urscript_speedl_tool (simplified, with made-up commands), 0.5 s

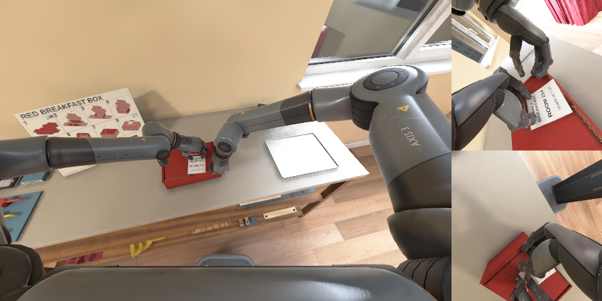R -42 561 391, -43 63 65, 17 76 -63, 19, tips 17 29 124, 25 64 124, 6 65 124, -14 65 121. L -130 569 413, -1 98 18, -96 5 -28, 31, tips 17 -23 123, 26 -70 125, 6 -70 124, -15 -70 121. Base. Head 0 52. Camera 669, 0 79 62, 100 0 0

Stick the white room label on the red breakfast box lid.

right: speedl(in_tool([0.000, 0.000, 0.000, 0.00, 0.00, 0.00]), a=5)
right: rq_move(188)
right: set_thumb([0.000, 0.000, 0.000])
right: set_index([0.000, 0.000, 0.002])
right: set_middle([0.000, 0.000, 0.000])
right: set_ring([0.000, 0.000, 0.000])
left: speedl(in_tool([0.000, 0.001, 0.008, 0.00, 0.00, -0.02]), a=5)
left: rq_move(174)
left: set_thumb([0.000, 0.000, 0.000])
left: set_index([0.000, 0.000, 0.000])
left: set_middle([0.000, 0.000, 0.000])
left: set_ring([0.000, 0.000, 0.000])
set_base([0.000, 0.000, 0.000])
set_head([0.00, 0.00])
